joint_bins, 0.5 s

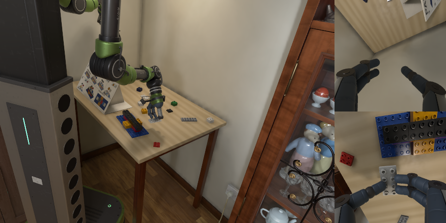R joints 12 -14 90 -34 -98 -56, 297 -328 71, 0 0 -100, 69 72 0, 15, tips 0 -16 129, 12 16 130, -12 16 130. L joints -7 49 57 -38 -103 -63, 782 205 403, 37 1 -93, -35 93 -13, 44, tips 0 31 145, 12 -30 147, -12 -30 147. Torso joints 826. Base. Camera -706 -623 698, 85 20 -48, 28 -95 11

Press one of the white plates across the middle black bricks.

59 104 147 111 173 75 0 128 128 128 128 127 127 128 127 127 128 128 128 128 128 128 90 128 128 128 128 128 128 128 128 128 128 128 128 128
